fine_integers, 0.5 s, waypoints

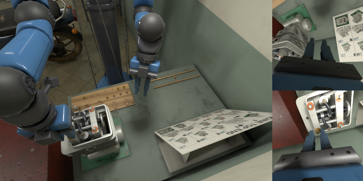R 664 -104 316, 0 0 -100, -9 100 0, 20. L 526 136 274, 39 -16 -91, 39 92 0, 23. Base. Camera 803 72 714, -54 9 -84, 15 99 1
66427,-10441,31582,-1362,31358,16,1986,52643,13621,27442,5366,26578,-1204,2319,0,0,0

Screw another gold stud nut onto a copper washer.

61916,-17394,31685,-3267,29868,517,1986,44798,9836,18568,5017,28287,-787,1967,-4,-10,-3
